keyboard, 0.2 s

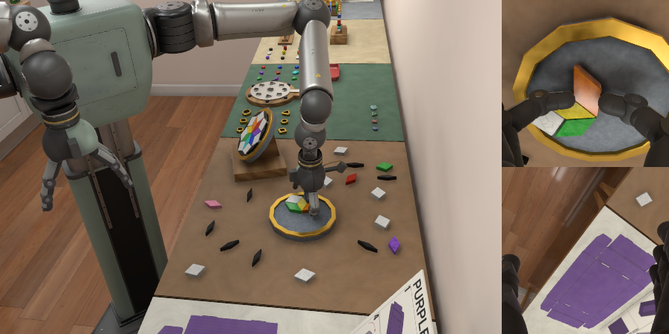R -354 523 712, 0 100 0, 87 0 50, 126, tips 0 -75 145, 23 74 147, 0 74 147, -23 74 147. L 95 821 977, 0 100 6, 11 6 -99, 19, tips 0 21 129, 23 -86 140, 0 -17 130, -23 -89 140. Base. Camera 851, -4 57 82, 100 8 0

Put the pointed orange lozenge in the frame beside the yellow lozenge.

L> d1 x15 thumb 0 1 1 middle 0 -2 1
